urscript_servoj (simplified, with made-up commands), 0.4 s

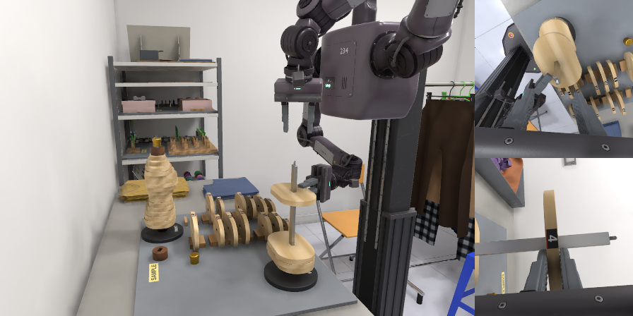R joints -5 19 -91 97 66 10 -82, 290 97 272, 90 44 0, 0 0 100, 15. L joints -25 137 35 131 -48 40 -132, 349 163 468, -13 -20 -97, 84 -55 0, 49. Torso joints 930. Base. Camera 736 898 580, -28 -93 -23, -96 29 0
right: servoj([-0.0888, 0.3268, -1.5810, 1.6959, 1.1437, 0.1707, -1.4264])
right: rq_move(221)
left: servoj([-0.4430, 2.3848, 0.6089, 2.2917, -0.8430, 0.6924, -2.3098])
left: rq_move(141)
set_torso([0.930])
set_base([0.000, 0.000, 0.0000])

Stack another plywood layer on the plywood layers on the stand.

right: servoj([-0.1362, 0.1693, -1.4748, 1.2278, 1.1237, 0.3573, -1.1618])
right: rq_move(255)
left: servoj([-0.4438, 2.3850, 0.6087, 2.2908, -0.8425, 0.6922, -2.3103])
set_base([0.000, 0.000, 0.0001])
